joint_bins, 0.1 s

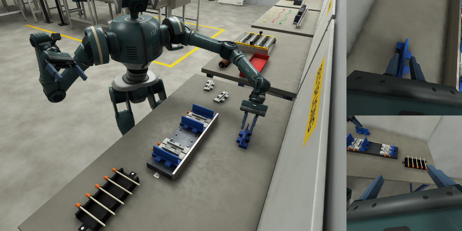R joints -5 45 71 143 -81 100 -26, 295 -360 307, 81 34 -47, 55 -72 42, 110. L joints 76 45 -85 57 -61 54 -57, 649 282 65, 38 -54 -75, -82 -57 0, 28. Torso joints 399. Base. Camera 1125 -355 707, -69 37 -62, 46 89 1

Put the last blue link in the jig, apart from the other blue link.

128 128 128 128 128 128 128 255 126 125 129 124 129 128 126 66 128 128 128 128
